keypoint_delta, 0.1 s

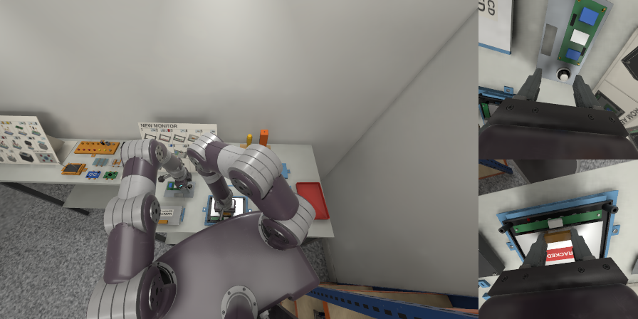R -64 881 256, 0 100 -1, -100 0 3, 47. L -285 867 395, 1 100 1, -9 -1 100, 62. Base. Camera 924, 0 84 55, 100 0 0

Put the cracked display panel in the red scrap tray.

R499478500491499500511499499 L489499481486500496512500501 B500500500
